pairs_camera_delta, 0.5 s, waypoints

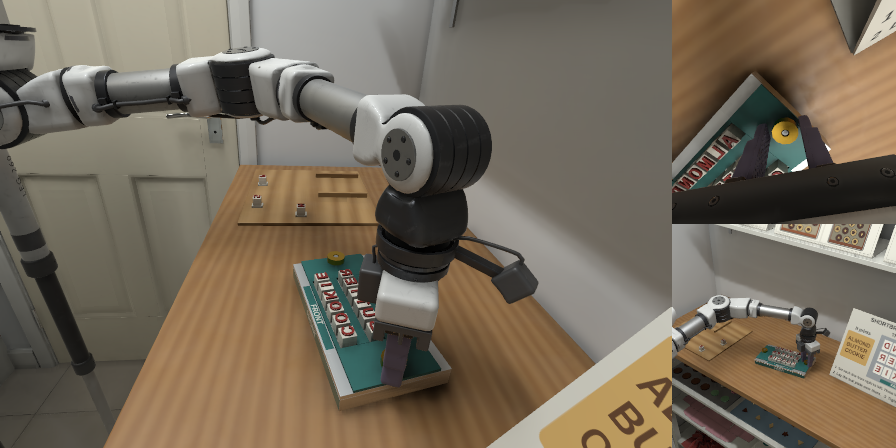R 62 142 365, -5 89 46, -25 43 -87, 34. Base. Camera 329, 5 -89 -45

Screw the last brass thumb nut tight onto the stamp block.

position x=-1 y=+0 z=+0 rotation rx=+0.6 ry=-12.0 rz=-6.2 grip=-17 | base forward=+0 left=+0 turn_left=+0.0
